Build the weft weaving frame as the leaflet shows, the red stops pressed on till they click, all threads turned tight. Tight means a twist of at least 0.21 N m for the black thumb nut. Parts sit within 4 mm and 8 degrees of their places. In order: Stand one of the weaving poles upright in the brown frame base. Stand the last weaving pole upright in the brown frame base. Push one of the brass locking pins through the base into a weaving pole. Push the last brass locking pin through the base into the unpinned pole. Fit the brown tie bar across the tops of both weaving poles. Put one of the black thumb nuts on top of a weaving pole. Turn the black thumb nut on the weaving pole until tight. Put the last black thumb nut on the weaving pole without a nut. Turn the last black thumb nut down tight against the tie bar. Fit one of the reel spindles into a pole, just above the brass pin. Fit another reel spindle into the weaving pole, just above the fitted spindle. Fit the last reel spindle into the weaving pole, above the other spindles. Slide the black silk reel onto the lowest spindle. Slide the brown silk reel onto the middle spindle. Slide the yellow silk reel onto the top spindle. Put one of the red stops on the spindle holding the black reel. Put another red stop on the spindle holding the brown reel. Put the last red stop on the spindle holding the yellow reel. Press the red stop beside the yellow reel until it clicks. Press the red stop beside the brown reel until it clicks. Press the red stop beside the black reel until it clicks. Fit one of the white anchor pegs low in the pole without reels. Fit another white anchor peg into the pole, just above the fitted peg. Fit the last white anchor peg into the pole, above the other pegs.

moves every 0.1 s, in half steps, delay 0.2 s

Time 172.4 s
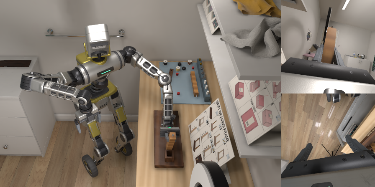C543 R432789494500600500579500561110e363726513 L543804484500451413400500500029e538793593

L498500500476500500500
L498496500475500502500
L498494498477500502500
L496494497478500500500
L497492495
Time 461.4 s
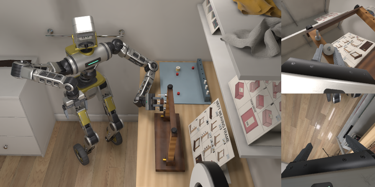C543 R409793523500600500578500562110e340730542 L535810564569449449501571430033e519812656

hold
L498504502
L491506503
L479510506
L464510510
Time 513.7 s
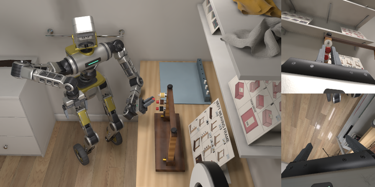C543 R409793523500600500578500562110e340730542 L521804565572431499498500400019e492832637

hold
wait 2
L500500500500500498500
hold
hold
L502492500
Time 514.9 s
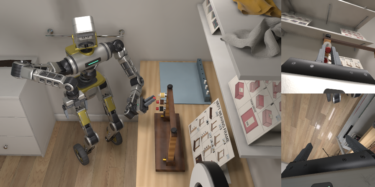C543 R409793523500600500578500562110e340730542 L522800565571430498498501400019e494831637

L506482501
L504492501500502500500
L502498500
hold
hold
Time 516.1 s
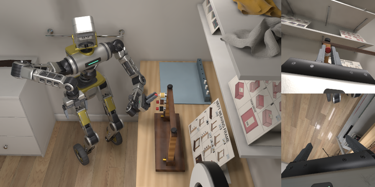C543 R409793523500600500578500562110e340730542 L524795565570429497497501400019e496830638

L510500500
L512500500
L510500500e510492500
L508500499
hold
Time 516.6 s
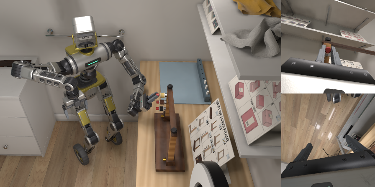C543 R409793523500600500578500562110e340730542 L527795566570429497497501400019e498829638

hold
L502500500500500500540
L502500500500500500540
L500500500500500500540
L498500500500500500540
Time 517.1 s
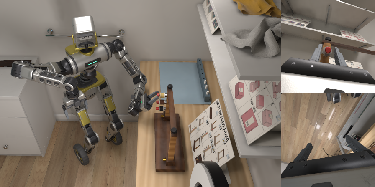C543 R409793523500600500578500562110e340730542 L527795566570429498497501400059e498829638

L498500500500500500528
hold
hold
L494502499
L486504500
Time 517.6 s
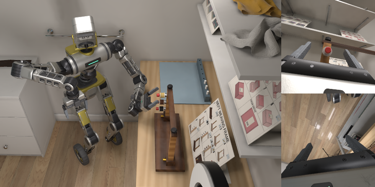C543 R409793523500600500578500562110e340730542 L527795566570429498497501400108e498829638

L473508501
L461510501
L461502501502504502500
L469488503503510505500
L487468502507516509500
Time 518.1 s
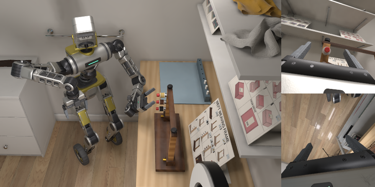C543 R409793523500600500578500562110e340730542 L519796566571430496496501400108e495831638

L506450501508524512500
L518436501508528514500
L522430500509530516500
L522428500509532516500
L522430500510532514500e545468532
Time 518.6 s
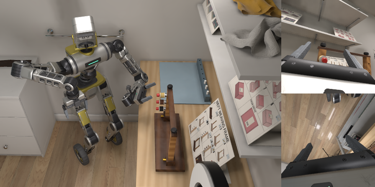C543 R409793523500600500578500562110e340730542 L521782566576440475473507404108e502829647

L522438502510532514500e547462533
L522450502510532512500
L522468500510532510500
L520484500511532508500
L518496501511534508500
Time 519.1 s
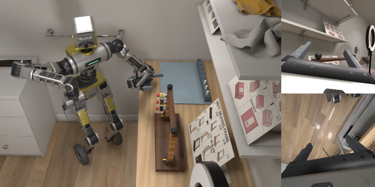C543 R409793523500600500578500562110e340730542 L527767566570453447444510418108e514820658

L518502503511534506500
L518506501511534506500
L516508501511534506500
L516508503511534506500
L517510505511534506500
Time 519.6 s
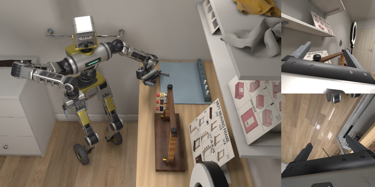C543 R409793523500600500578500562110e340730542 L532768566551464422420513441108e521808676

L516520511511534506500
L513534517515532509500
L508548524516530511500
L507560532518528511500
L504568535520528512500
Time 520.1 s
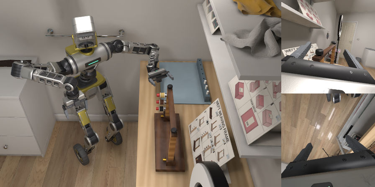C543 R409793523500600500578500562110e340730542 L535773570529476407406512468108e522798690

L504572537520528512500
L505568531518526511500
L504558521516522511500
L501542504511516508500
L500526490507510505500
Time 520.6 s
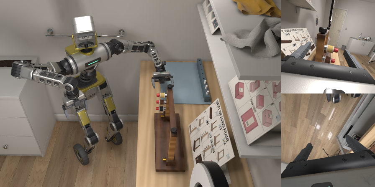C543 R409793523500600500578500562110e340730542 L537793579503497400400503497108e514801703

L499512484
L500504486
L499500492
hold
L500500500
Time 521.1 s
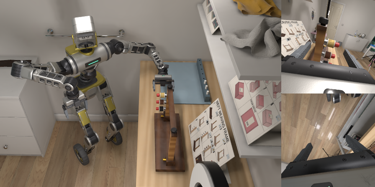C543 R409793523500600500578500562110e340730542 L537797576499500400400500501108e515802700

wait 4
L501500496
L500500490
L499500482
L501500474
L500498465
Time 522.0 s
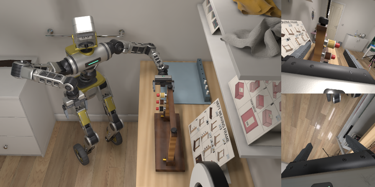C543 R409793523500600500578500562110e340730542 L537797574499500400400500501108e516802698

L499498459
L498500463
L499500471
L500500480
L500500488
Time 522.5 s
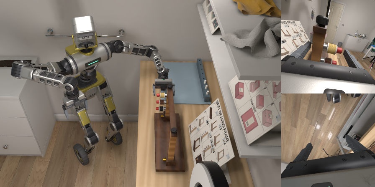C543 R409793523500600500578500562110e340730542 L537797564499500400400500501108e520802689

hold
hold
hold
L500500500502500500475
hold
hold
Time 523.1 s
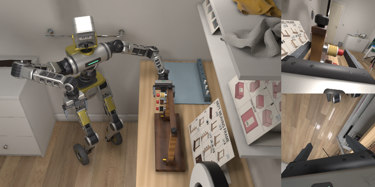C543 R409793523500600500578500562110e340730542 L537797563499500400400500501108e521801688

L500500500
hold
hold
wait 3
L500500500500500498516
hold
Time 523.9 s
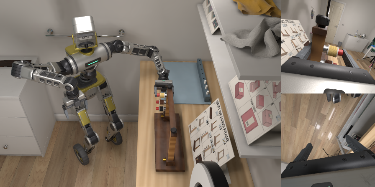C543 R409793523500600500578500562110e340730542 L537797563499500400400499501092e521801688

L500500500500498500500
hold
L500502500
L500506500
L500514500
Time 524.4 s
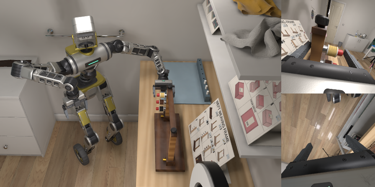C543 R409793523500600500578500562110e340730542 L536797563499500400400500501108e521801688

L500522500
L500532500
L500540500
L500544500
L500540498
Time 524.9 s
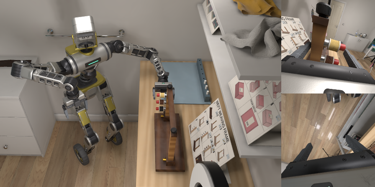C543 R409793523500600500578500562110e340730542 L536803563499500400400500501108e519805688

L500532498
L500522500
L500512500
hold
hold
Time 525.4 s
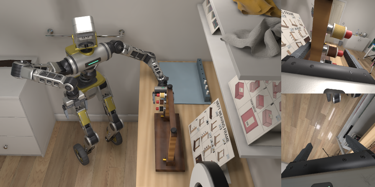C543 R409793523500600500578500562110e340730542 L536811563499500400400500501108e515814686

L500500500498500500475
hold
hold
L500500500
hold
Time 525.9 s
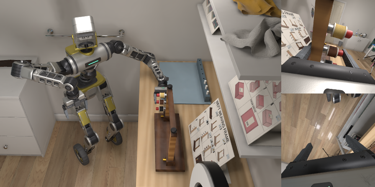C543 R409793523500600500578500562110e340730542 L537811563499499400400500501092e514815686

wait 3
L500500500500498500516
hold
L500500500500500498500
hold
hold
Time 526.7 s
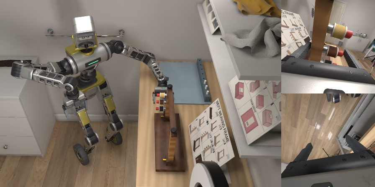C543 R409793523500600500578500562110e340730542 L537811563499500400400500501108e514815686

L500502500
L500508500
L500518500
L500526500
L500536500
L498544500
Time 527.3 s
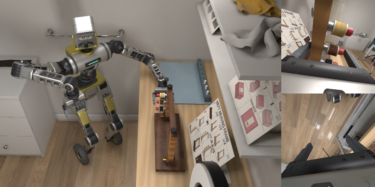C543 R409793523500600500578500562110e340730542 L537814563499500400400500501108e512818685

L500542500
L500538500
L500528500
L500518500
L500510500
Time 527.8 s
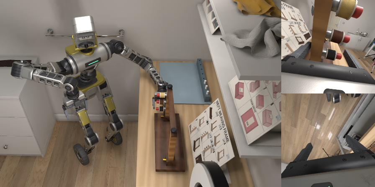C543 R409793523500600500578500562110e340730542 L536825563499500400400500501108e507825683

L500504500
hold
hold
L500500500500500500475
hold
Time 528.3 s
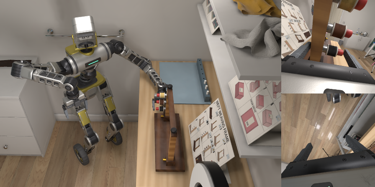C543 R409793523500600500578500562110e340730542 L536827563499500400400500501108e506826683

hold
L500500500
hold
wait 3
L498500500500498498516
hold
